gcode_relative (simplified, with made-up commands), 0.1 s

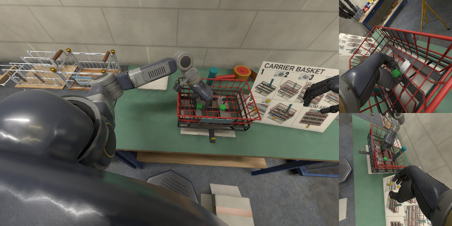R 525 -284 278, 0 0 -100, 26 97 0, 30, tips 15 24 124, 21 70 125, 4 69 125, -13 70 122, -27 72 109. L 474 67 111, -1 -1 -100, -2 100 -1, 19, tips 21 -30 124, 24 -63 124, 4 -65 125, -10 -42 56, -22 -42 51. Base. Head 28 58. Camera 94 32 617, 47 24 -85, 46 -89 0

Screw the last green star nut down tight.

T1 G91 G1 X0.0 Y0.0 Z0.0 A0.0 B0.0 C0.0 S30.0
T2 G91 G1 X-0.8 Y-0.4 Z-0.5 A-0.1 B0.1 C0.2 S4.1
